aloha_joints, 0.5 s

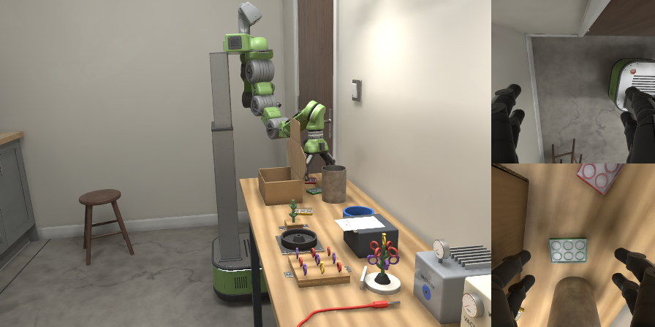R joints 70 11 33 72 124 142 36, 246 -658 870, 3 -9 -100, 95 31 0, 105, tips 18 -61 147, 18 60 146, -18 61 147, -18 -61 147. L joints 70 -10 71 54 117 151 137, 226 599 906, 0 0 -100, 0 -100 0, 126, tips 18 74 147, 18 -74 147, -18 -74 147, -18 74 147. Torso joints 698. Base. Camera -144 -2158 1315, 7 97 -24, 100 -8 -5
[1.223, -0.181, 1.231, 0.936, 2.050, 2.632, 2.399, 1.00, 0.018, 0.074, 0.147, 0.018, -0.074, 0.147, -0.018, -0.074, 0.147, -0.018, 0.074, 0.147, 1.222, 0.191, 0.571, 1.255, 2.165, 2.483, 0.633, 0.84, 0.018, -0.061, 0.147, 0.018, 0.060, 0.146, -0.018, 0.061, 0.147, -0.018, -0.061, 0.147, 0.698, 0.000, 0.000, 0.000]

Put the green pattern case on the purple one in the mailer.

[1.223, -0.181, 1.232, 0.936, 2.049, 2.632, 2.398, 1.00, 0.018, 0.074, 0.147, 0.018, -0.074, 0.147, -0.018, -0.074, 0.147, -0.018, 0.074, 0.147, 1.225, 0.207, 0.509, 1.257, 2.221, 2.408, 0.689, 0.84, 0.018, -0.061, 0.147, 0.018, 0.061, 0.146, -0.018, 0.061, 0.147, -0.018, -0.061, 0.147, 0.698, 0.000, 0.000, 0.000]
